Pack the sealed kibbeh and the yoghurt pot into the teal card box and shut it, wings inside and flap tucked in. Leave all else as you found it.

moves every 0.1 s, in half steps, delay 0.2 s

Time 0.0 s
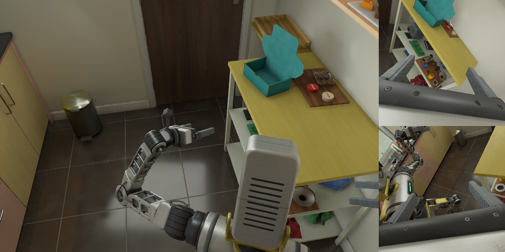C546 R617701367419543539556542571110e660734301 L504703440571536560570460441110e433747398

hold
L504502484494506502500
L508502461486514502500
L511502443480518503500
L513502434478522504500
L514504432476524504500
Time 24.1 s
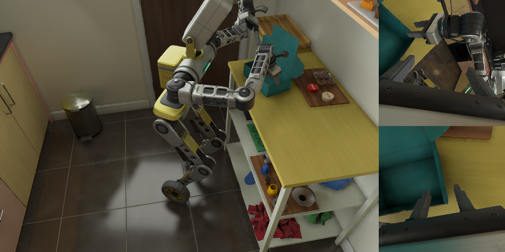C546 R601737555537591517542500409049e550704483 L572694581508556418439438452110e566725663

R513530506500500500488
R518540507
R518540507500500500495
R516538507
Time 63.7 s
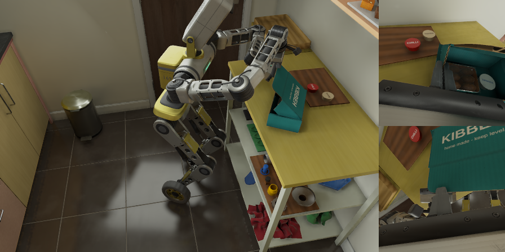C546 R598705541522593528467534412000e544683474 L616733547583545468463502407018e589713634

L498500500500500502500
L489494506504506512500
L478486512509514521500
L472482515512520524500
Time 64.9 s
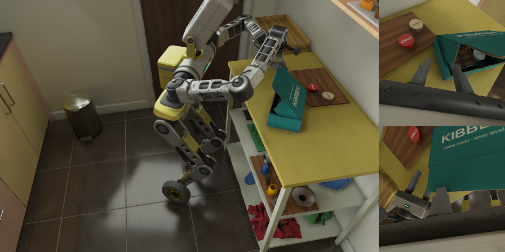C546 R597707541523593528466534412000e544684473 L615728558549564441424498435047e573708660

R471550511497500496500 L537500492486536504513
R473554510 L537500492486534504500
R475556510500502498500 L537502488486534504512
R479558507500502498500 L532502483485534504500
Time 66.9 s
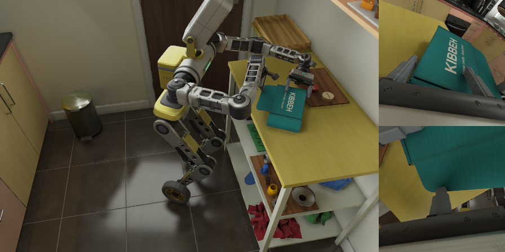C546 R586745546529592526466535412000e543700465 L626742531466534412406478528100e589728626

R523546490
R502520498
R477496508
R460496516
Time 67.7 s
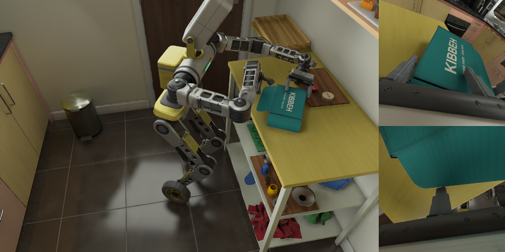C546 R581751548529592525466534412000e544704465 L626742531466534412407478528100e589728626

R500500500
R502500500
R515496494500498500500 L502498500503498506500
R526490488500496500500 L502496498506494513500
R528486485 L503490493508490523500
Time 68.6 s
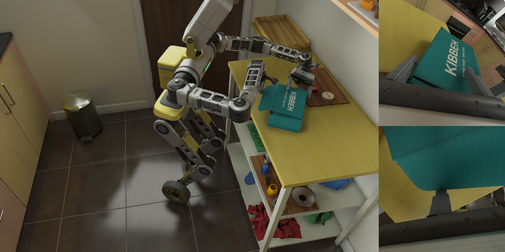C546 R586748545527593526468534412000e543702464 L627740530467534412411459518101e590725624

R540472486502498502500 L503488493511490529506
R540472486503498504500 L501486492510490527500
R542472485503498506500 L499488492508490525500
R542478485503498506500 L499492494507494519500
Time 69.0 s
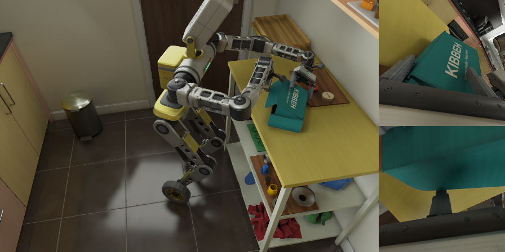C546 R594742542524593528468534412000e544701466 L629738528467535412421439506110e591723622

R539488488503498506500 L499496496506496511497
R527494490 L496504499502502498500
R515496496 L492508503496506486496
R508498497499502496500 L491514506493508479500
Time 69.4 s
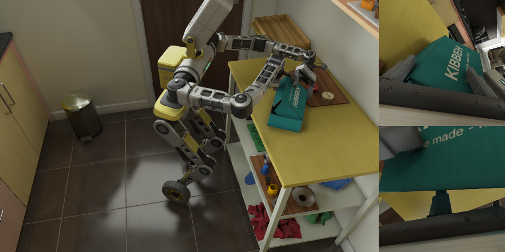C546 R601739539518594530468534412000e546701469 L629736527467534412429430500107e592722621

R502500500499502494500 L491516507492510477497
R496502501497504492500 L495514507492510477500
R492502501496504490500 L495514505495510479500
R494500503497502492500 L497508505496506486500
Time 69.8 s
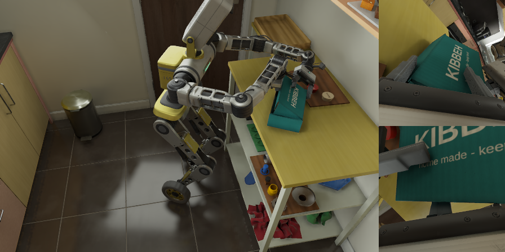C546 R602739539520593529468535412000e545700468 L628737528467533412420440508100e591724623

R500500500499502496500
hold
hold
R483494505498504498500 L502506500499502494496
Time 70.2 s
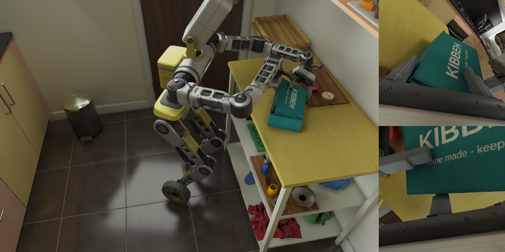C546 R601739540524593528468535412000e545700467 L628738529466534412416447512100e591725623

R463488512497504494510 L500508502498504490500
R456482505495492493507 L496508503496506485500
R458478490491480491500 L495510505493508481500
R468478479489474492500 L495510505492508477500
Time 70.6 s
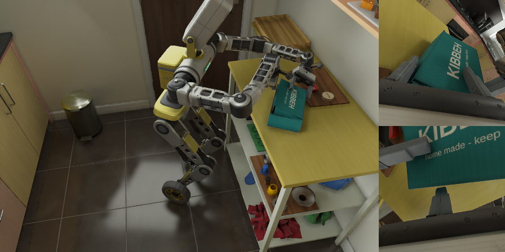C546 R596737541527593526468534411010e543698465 L628739529466534412414451514096e591725623

R478482475489470492500 L495510505492510475500
R483484472491468493510 L497512507492510477500
R485486470489466494510 L497512505493508479500
R485486470489466494500 L497510505493506481500
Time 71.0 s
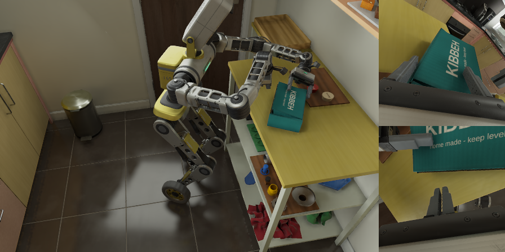C546 R589733537528593524490528405007e540696460 L626741530466534412409467523096e590727624

R483484472489468494504 L499510504495506483500
R483484472489468494500 L500510502498504486500
R485486472489468494505 L500502500499502492503
R485486472491468493500 L501484494499502496500
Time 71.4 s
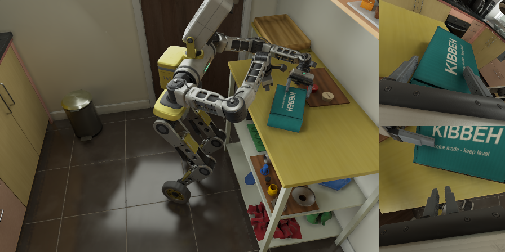C546 R585729529527593523519519404018e536695455 L626742531466534412406480528096e589729625

R483484472491468491505e479490481 L502460489
R483482466489468492500 L511436508
R480480461489470492514 L522424535
R475478445489476492500 L531426554e506454513
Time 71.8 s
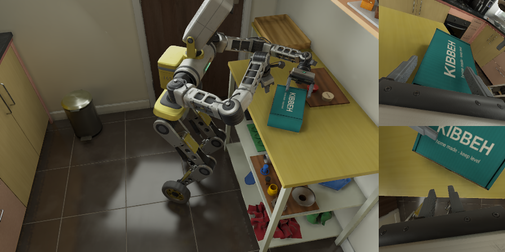C546 R582725523527594523542509410027e531693451 L627735531466534412406482529099e590725624

R468474428489484492519 L532432562
R467474418493504495500 L529444556
R468476414497522496518 L521458543
R470478414500532498500 L512478522
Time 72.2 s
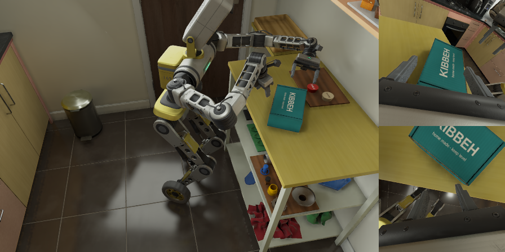C546 R576721510530593519553501415060e520693442 L633721542466534412406482529099e591716627

R471480418500534498512 L503492506
R474484427500530498500
R481486442502524500500
R489492467502514500500
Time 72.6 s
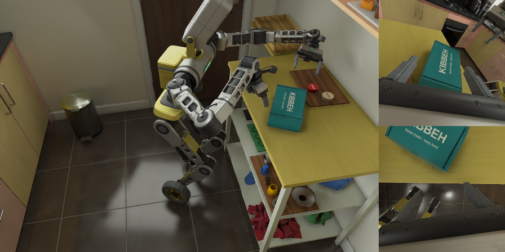C546 R569715490536593511530499405090e505693435 L635717546466534412406482529099e591715627

hold
hold
hold
hold
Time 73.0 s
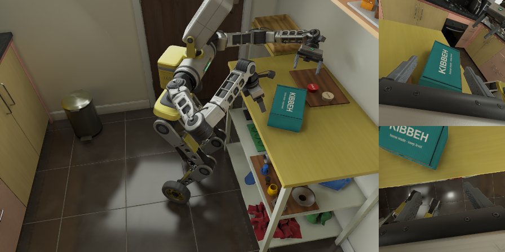C546 R567714486537592509524500403090e502694433 L635717546466534412406482529099e591715627

hold
L500502500
hold
hold
hold
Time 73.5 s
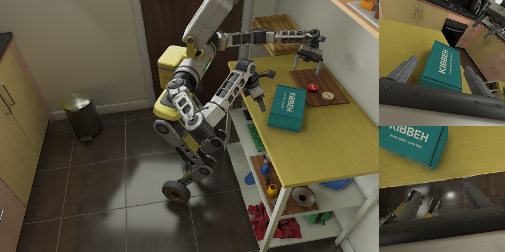C546 R568714486537593509524500403090e502694433 L635717546466534412406482529099e591715627

hold
hold
hold
hold
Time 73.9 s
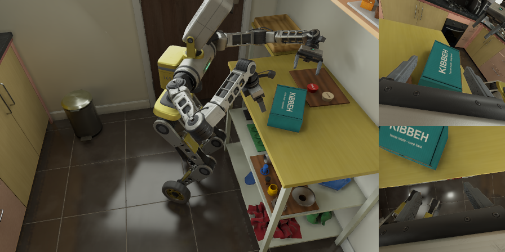C546 R568714486537593509524500403090e502694433 L635717546466534412406482529099e591715627

hold
hold
hold
hold
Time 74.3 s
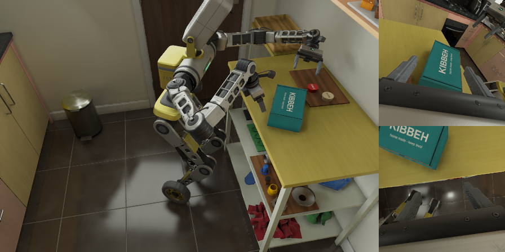C546 R568714486537593509524500403090e502694433 L635717546466534412406482529099e591715627

done
